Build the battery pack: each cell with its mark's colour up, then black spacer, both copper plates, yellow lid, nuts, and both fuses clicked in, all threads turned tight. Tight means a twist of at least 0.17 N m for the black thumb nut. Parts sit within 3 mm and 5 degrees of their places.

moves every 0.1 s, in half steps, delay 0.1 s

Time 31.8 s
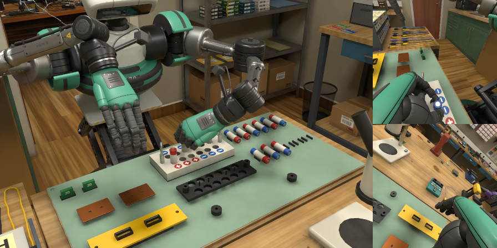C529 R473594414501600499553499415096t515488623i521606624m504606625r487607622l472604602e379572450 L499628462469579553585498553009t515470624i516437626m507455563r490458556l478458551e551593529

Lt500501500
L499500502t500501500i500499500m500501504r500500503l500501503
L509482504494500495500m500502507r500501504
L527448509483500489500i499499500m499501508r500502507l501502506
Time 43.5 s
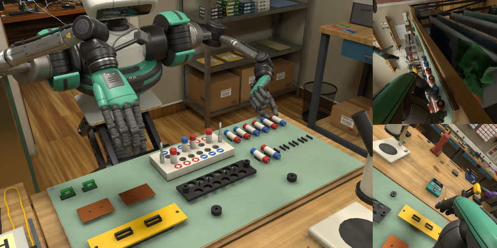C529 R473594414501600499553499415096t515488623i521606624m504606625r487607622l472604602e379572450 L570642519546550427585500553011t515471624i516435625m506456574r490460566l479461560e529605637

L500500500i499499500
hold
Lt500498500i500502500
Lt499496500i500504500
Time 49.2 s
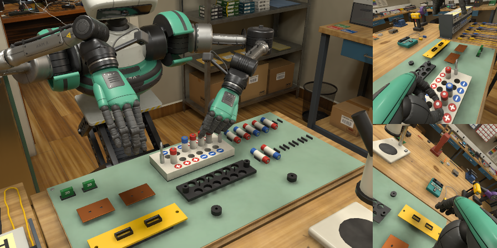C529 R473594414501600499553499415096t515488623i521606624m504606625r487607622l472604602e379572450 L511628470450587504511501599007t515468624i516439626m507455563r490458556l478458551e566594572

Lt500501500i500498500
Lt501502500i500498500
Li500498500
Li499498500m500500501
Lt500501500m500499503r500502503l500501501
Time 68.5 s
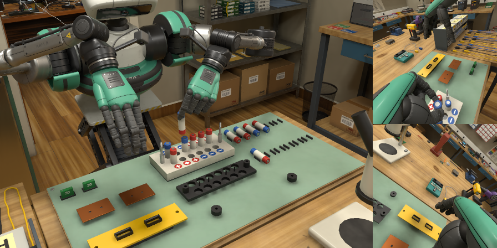C529 R473594414501600499553499415096t515488623i521606624m504606625r487607622l472604602e379572450 L494612460451587506511500599006t516468624i516440626m507455562r489457556l478458551e563593553

L498560499
L503530504
hold
hold
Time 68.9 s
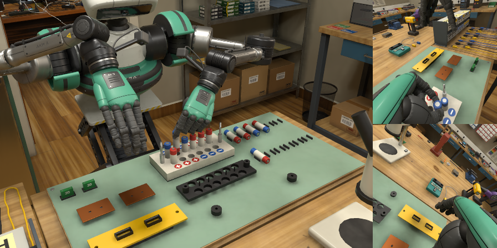C529 R473594414501600499553499415096t515488623i521606624m504606625r487607622l472604602e379572450 L493621459449586505510500599006t516468624i516440626m507455562r489457556l478458551e563596554

hold
L500500500496500498500
L500502500496500500500
L499504502
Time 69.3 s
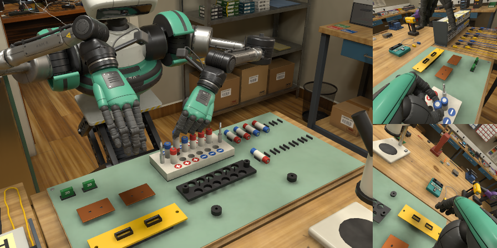C529 R473594414501600499553499415096t515488623i521606624m504606625r487607622l472604602e379572450 L493621459450587504510502599006t516468624i516440626m507455562r489457556l478458551e563597554

L497504501
L498506499498500499500
L500510500
L502518501t500489497
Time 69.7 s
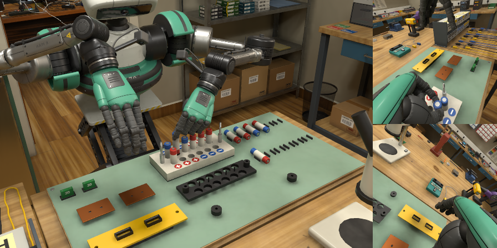C529 R473594414501600499553499415096t515488623i521606624m504606625r487607622l472604602e379572450 L493623459450586503510503599006t516468624i516440626m507455562r489457556l478458551e563597555

L500524500
L500522500
L500516500
hold
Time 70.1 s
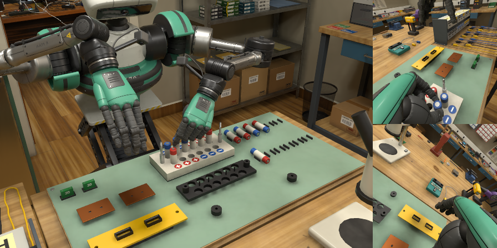C529 R473594414501600499553499415096t515488623i521606624m504606625r487607622l472604602e379572450 L493627459450586503510503599006t515468624i516440626m507455562r489457556l478458551e563599555

L499502502
hold
hold
Lt501491498i502509497
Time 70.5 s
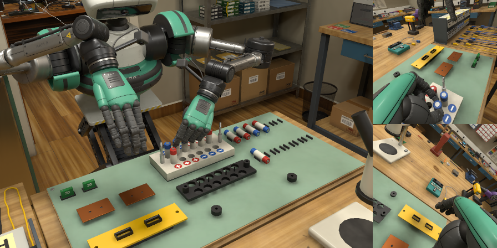C529 R473594414501600499553499415096t515488623i521606624m504606625r487607622l472604602e379572450 L493628459450586503510503599006t515468624i516440626m507455562r489457556l478458551e563599555

Lt500497499i500503499
Lt500501500i500499500
Lt500501500i500499500
L500500500t500502500i500498500
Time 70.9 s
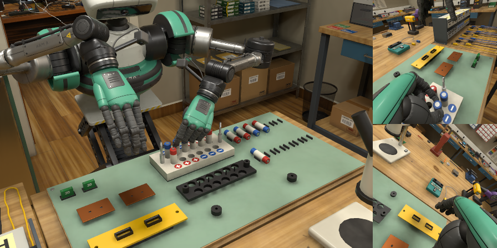C529 R473594414501600499553499415096t515488623i521606624m504606625r487607622l472604602e379572450 L493628459450586503510503599008t515470624i515439626m507455562r489457556l478458551e563599555

Lt500502500i499498500
Lt500502500
Li500497500m500501503r500502502l500501502
L503494504499502497500t501500500m500501504r500501504l500501503
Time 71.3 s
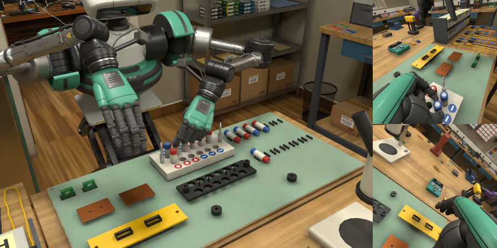C529 R473594414501600499553499415096t515488623i521606624m504606625r487607622l472604602e379572450 L493628459450586503510503599011t514472624i515436626m507455563r490457556l478459551e563599555

L517470515494506490500m500501508r500502507l501503504e506478514
L532448529486512479500m499500505l501501505
L550452547479520467500m499500504r500500504
L562472560476524459500m500500502r500500502l501500503
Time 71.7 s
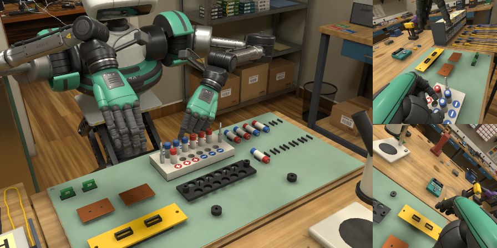C529 R473594414501600500553499415096t515488623i521606624m504606625r487607622l472604602e379572450 L500621464463593498520510598012t515472624i515434626m506456570r490459563l478461557e565595562

L564486563476526454500m500500502r500500502l500500502
L565492562474528454500m500500502
L564496561474528454500m500500502r500500502l500500501
L562498560474526454500m500500502r500501501
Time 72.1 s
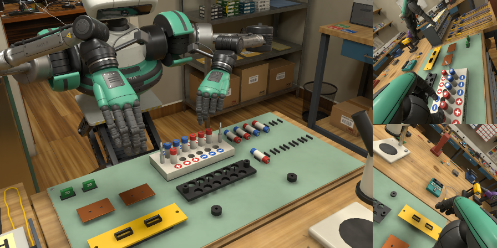C529 R473594414501600500553499415096t515488623i521606624m504606625r487607622l472604602e379572450 L515619477493598483542519589012t515472624i515434626m506456572r490459565l478461559e566592581

L560500559474526454500m500500502
L560502559473528455500
L562504560473528455500
L564508561474528454500
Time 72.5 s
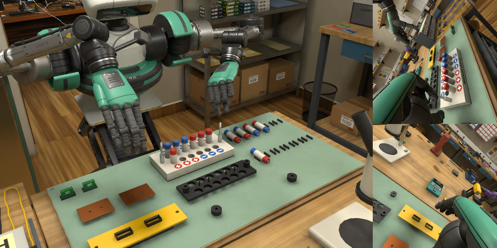C529 R473594414501600500553499415096t515488623i521606624m504606625r487607622l472604602e379572450 L529619488520590461564518574012t515472624i515434626m506456574r490460566l478461559e560589604

L565518562476526454500
L567530563475526456500e428484600
L566546560477524462500e429498583
L563560554481520466500
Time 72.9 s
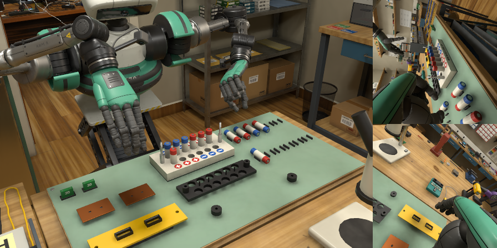C529 R473594415501600500553499415096t515488623i521606624m504606625r487607622l472604602e379572450 L544624500537572441580508559012t515472624i515434626m506456574r490460566l478461559e546586625

L555574546487514473500
L546576538491510482500
L526550524496506491500
L511518510
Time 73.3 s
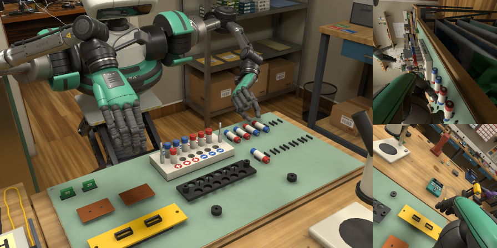C529 R473594414501600500553499415096t515488623i521606624m504606625r487607622l472604602e379572450 L554638508541562433585501553012t515472624i515434626m506456574r490460566l478461559e539589632

L502502501
hold
L498502499501500498500
L500514500501494498500
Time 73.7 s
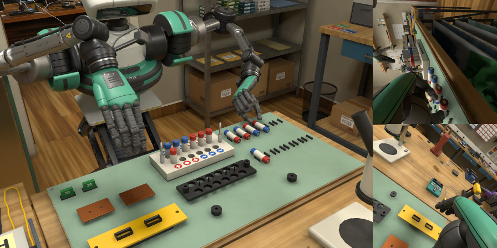C529 R473594414501600499553499415096t515488623i521606624m504606625r487607622l472604602e379572450 L554638508542562433585500553012t515472624i515434626m506456574r490460566l478461559e539589632

L501526498500490500500
L501520498500492500500
hold
L498502499
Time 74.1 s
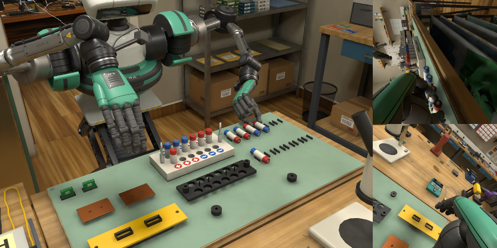C529 R473594415501600499553499415096t515488623i521606624m504606625r487607622l472604602e379572450 L554642508545561435582500557011t515472624i515436625m506456574r490460566l478461559e539588631

hold
Li499498500
hold
Lt500499500i500501500
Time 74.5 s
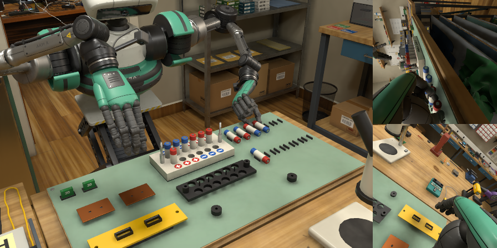C529 R473594415501600499553499415096t515488623i521606624m504606625r487607622l472604602e379572450 L554642508545561435582500557011t515472624i515436625m506456574r490460566l478461559e539587631

Lt500496500i501504500
hold
Lt500496500i500505500
Lt500499500i500502500
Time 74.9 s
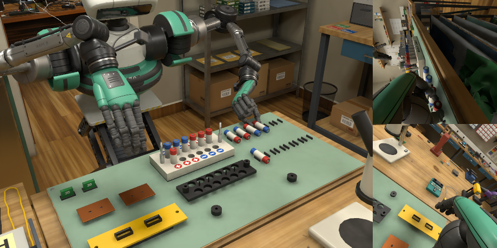C529 R473594414501600499553499415096t515488623i521606624m504606625r487607622l472604602e379572450 L554642508545561435582500557007t515469624i516438626m506456574r490460566l478461559e539587631

Lt500495498i500506498m500500499r500500499l501500499
L500496500t500494498m500500497r500500497l501500497
L499476497501498503500t500496499i501505498
L495450493503498504500i501504499m500500497r500500497l501500497
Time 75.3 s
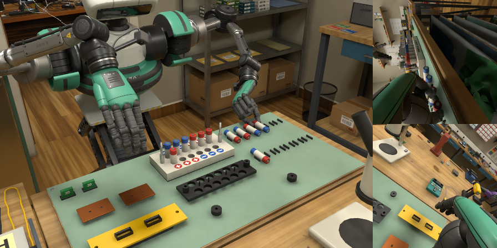C529 R473594414501600499553499415096t515488623i521606624m504606625r487607622l472604602e379572450 L554640508545562436582501557006t515469624i516440625m506456572r490460563l479461557e539587631

L481428479508494511500m500500497r500500497l500499498
L470414467514490521500t500495499i500503499m500500497
L462408459518488527500t501493498i501505498m500500497r500499498l500499498
L461408456519488529500t501492498i501507498m500500497r500499498
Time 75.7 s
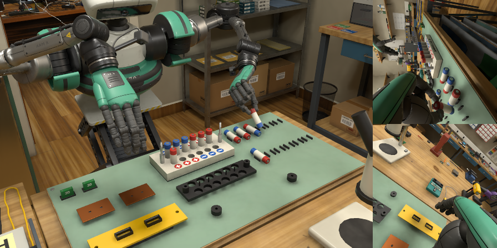C529 R473594415501600499553499415096t515488623i521606624m504606625r487607622l472604602e379572450 L548624502540573444578505562006t515469624i516440625m507456568r490460560l478460554e545584626

L457412452520486532500t501491498i501508498m500500497r500499498l500499498
L453420445522484536500t501490497i501509497m500500497r500499498l500499498
L449438441526482542500t501489497i501511497m500500497r500499498
L446454437528480543500m500499498r500499498l500499498
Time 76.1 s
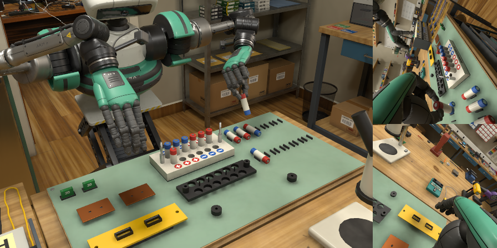C529 R473594415501600499553499415096t515488623i521606624m504606625r487607622l472604602e379572450 L538608492523589462569513571005t515468624i516440625m507456565r490459558l478459552e559588606

L446470437528480543500m500499498e543514378
L448484438528480543500i502511496r500499499
L448492438530480544500
L447498440530482544500
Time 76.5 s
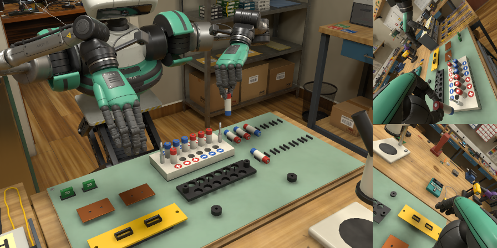C529 R473594414501600499553499415096t515488623i521606624m504606625r487607622l472604602e379572450 L526604479497599484553515583006t515468624i516440625m507455563r490458556l478458551e566590581

L449500441527482545500t501492498i501507498r500499499
L451502442527480545500t501494498i501506498
L451502442528480543500t500495499i500504499m500500502r500500501l501501501e492504427
L449504441528482543500m500501502l501501502e488504429
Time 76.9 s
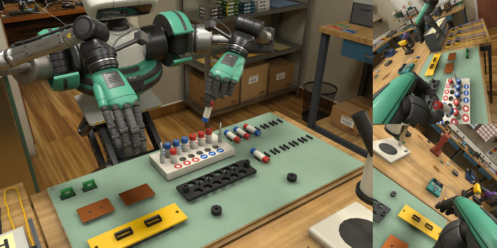C529 R473594414501600499553499415096t515488623i521606624m504606625r487607622l472604602e379572450 L514605468466594503537510592007t515469624i516440625m507455563r490457556l478458551e565592563

L444510437527482540500m500501502r500501502
L441522435522484536500t501493498i501507498
L445538444516488526500t501495498i501506498
L459554457510492516500t501494498i501507498
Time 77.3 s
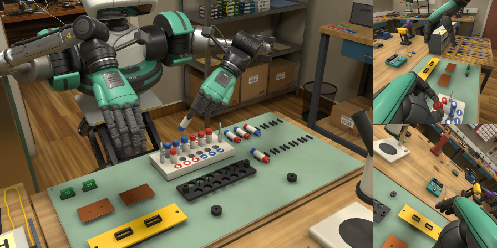C529 R473594414501600499553499415096t515488623i521606624m504606625r487607622l472604602e379572450 L501609455443581514525501597006t515468624i515439625m507456565r490458558l479459552e561596549

L477564475504496509500t501492498i501508498r499500499
L493566492t501493498i501506498m500499499l500499499e498524504
L499546502t501495499i501505499
L498520504t501494499i501506498
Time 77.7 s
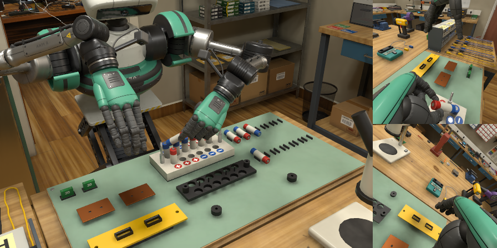C529 R473594414501600499553499415096t515488623i521606624m504606625r487607622l472604602e379572450 L498621452439578514523500597006t515468624i516439625m507455564r490458557l478458552e560600547

Lt501493499i501508498
Lt501491498i501509497r500499499
L496496503t502489497i502511497m500500499
L499466502496502498500
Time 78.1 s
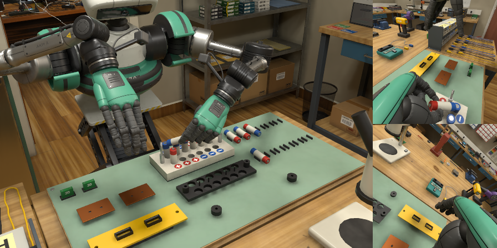C529 R473594414501600499553499415096t515488623i521606624m504606625r487607622l472604602e379572450 L498621452439578514523500597006t514468624i516440625m507455564r490457557l478458552e560601548

L499432502493508496500t503489497
L500440500484520492500t502493498i501507498r500500499l500500499
L497474501476534486500t501496499i500504499l500501500
L496496503470540483500t501495499m500500502r500501501l501501501
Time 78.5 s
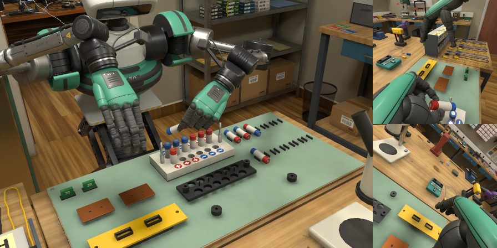C529 R472594415501600499553499415096t515488623i521606624m504606625r487607622l472604602e379572450 L498612452446583514537509593006t515468624i516440626m507455563r490457556l478458551e559598544

L496500503468540484500t501493498i500506498
L496500504466542483500t501492498i501508497m500500501r500500501
L496500504466542483500t501491498i501509497m500500499r500499499l500499500e493502487
L496500504468540484500t501490497i501510497l500499499
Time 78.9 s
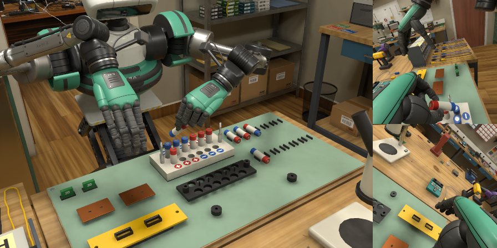C529 R473594414501600499553499415096t515488623i521606624m504606625r487607622l472604602e379572450 L498612452460591506564523573006t515468624i516440625m507455564r490458557l478459552e558600542

L496500504469540482500t502488497i502511497
L497502505469540482500
L498500504469542482500i502511496
L498502504469542482500t501489497
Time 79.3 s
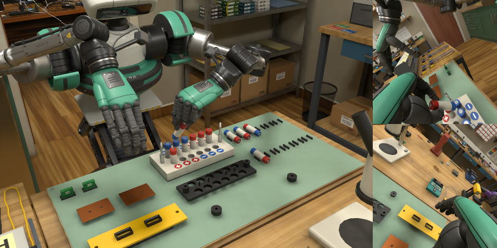C529 R473594414501600499553499415096t515488623i521606624m504606625r487607622l472604602e379572450 L497613452472596494585527545006t516468624i516440625m507455563r490457556l478458551e556601539

L496502504468540484500
L497502505466540483500
L497502505467540481500
L497502505469542482500e497496492
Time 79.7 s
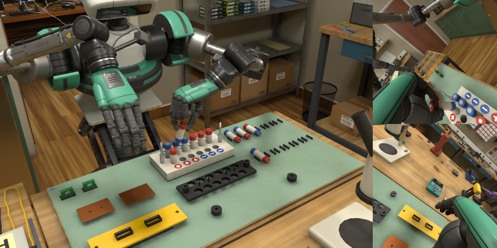C529 R473594414501600499553499415096t515488623i521606624m504606625r487607622l472604602e379572450 L497613453481595477597523512006t516468624i516440625m507455563r490457556l478458551e555602537

L497502505469542482500
L499510506470538483500
L497520505473532487500
L500544504484520492500
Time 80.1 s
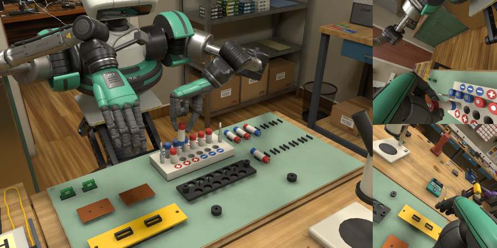C529 R473594414501600499553499415096t515488623i521606624m504606625r487607622l472604602e379572450 L497616453483591462598510481006t516468624i516440625m507455563r490457556l478458551e554603536

L501558503
L500544500500502500500t500491497i501509497m500500499
L500518500t500494498i501505498
Lt499496499i500504499m500500501r500500501l500501501
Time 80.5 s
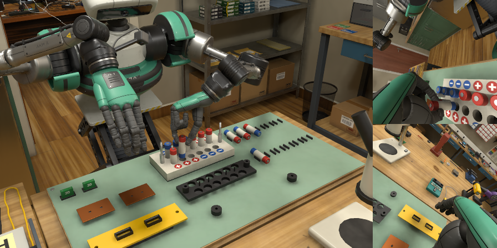C529 R473594414501600500553499415096t515488623i521606624m504606625r487607622l472604602e379573450 L497624453483590460597508477006t516468624i516440625m507455563r490457556l478458551e554607538

Lt500495499m499500502r500501501
Lm499501503r500501502l501501502
L500498500
L500498500501500498500
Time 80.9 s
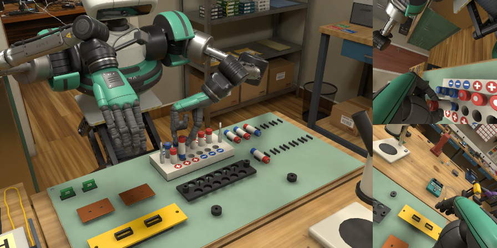C529 R473594414501600499553499415096t515488623i521606624m504606625r487607622l472604602e379573450 L497624453483590460597508477006t515468624i515439625m506456565r490458558l479459553e554607538

L498500499503500495500
L498502499504500493500
L498504499
L500506500
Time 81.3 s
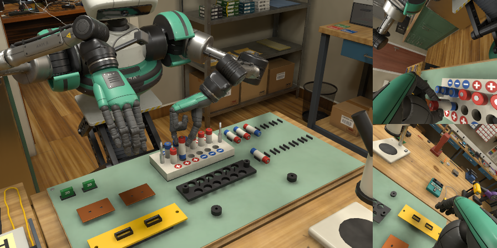C529 R473594414501600499553499415096t515488623i521606624m504606625r487607622l472604602e379573450 L497625453486591462597505477006t515468624i515439625m506456565r490458559l479459553e554606537

L500508500
L499514502
L499520502
L500520500
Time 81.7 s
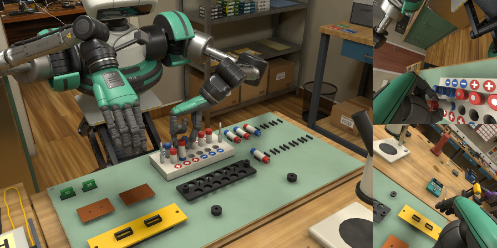C529 R473594414501600499553499415096t515488623i521606624m504606625r487607622l472604602e379573450 L497628453486591462597506477006t515468624i515439625m506456565r490458559l479459553e554608537

L500514500
Le503496504
L499502502
hold
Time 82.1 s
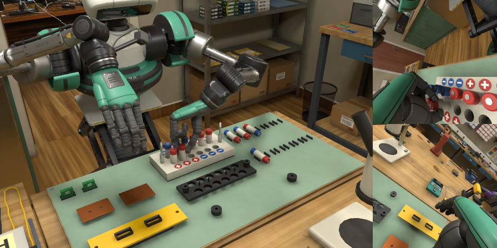C529 R473594414501600499553499415096t515488623i521606624m504606625r487607622l472604602e379572450 L497630453486591462597505477006t515468624i515439625m506456565r490458559l479459553e554608538

hold
hold
Lt500498499i501503499
Lt500499500i500501500
Lt500501500i500499500
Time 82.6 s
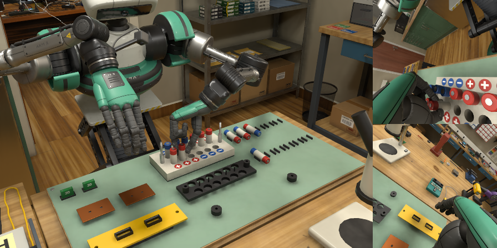C529 R473594414501600499553499415096t515488623i521606624m504606625r487607622l472604602e379572450 L497630453486591462597505477006t515469624i516439625m506456566r490458559l479459553e554608538

Lt500501500i499498500
Lt500502500i499498500
Lt500502500i500498500
Li500498500
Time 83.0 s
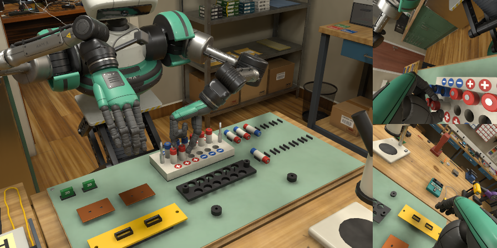C529 R473594414501600499553499415096t515488623i521606624m504606625r487607622l472604602e379572450 L497630453486591462597505477009t515470624i515436626m506456566r490458559l479459553e554608538

L500500500m500500502r500500502l500500502
L504482504498498499500m500499504l500500503
L514446516496494498500m500500504l500500503
L531426536492486498500m500499504r500500502l500500503
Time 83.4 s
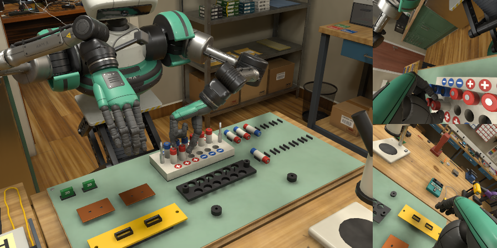C529 R473594414501600500553499415096t515488623i521606624m504606625r487607622l472604602e379572450 L497627454487591461597505478011t515471624i515434626m506456568r490458560l478459555e555606539

L549436558488476496500m500500502
L564458572485468495500m500500502r500500502
L570474580482464496500m500500502r500500502l500500501e540482634
L572486580482462496500m500500502r500500502e530478651
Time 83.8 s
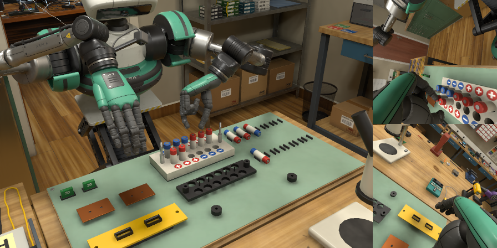C529 R473594414501600500553499415096t515488623i521606624m504606625r487607622l472604602e379572450 L509615465497587451600501497011t515471624i515434626m506456571r490458563l478460558e564603561

L573496581482460496500m500500502l500501501e512472660
L572502580483460494500r500501501e494460665
L572506580481462493500m500500501r500501501l501501501
L571516578483464494500
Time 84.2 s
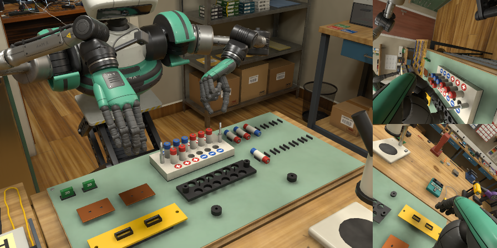C529 R473594414501600500553499415096t515488623i521606624m504606625r487607622l472604602e379572450 L525614482516579441597499525011t515471624i515434626m506456573r490459565l478460559e563594596

L566532573485466495500r500501501
L559550565487472496500
L551566555490478497500
L543578544492484498500
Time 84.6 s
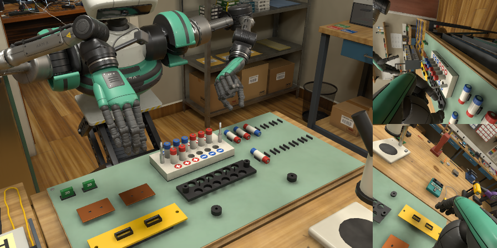C529 R473594415501600500553499415096t515488623i521606624m504606625r487607622l472604602e379572450 L539622497533571438588500547011t515471624i515434626m506456574r490460566l479461559e549578620

L536586536496490498500
L527572527498494499500
L513538513
L503510504
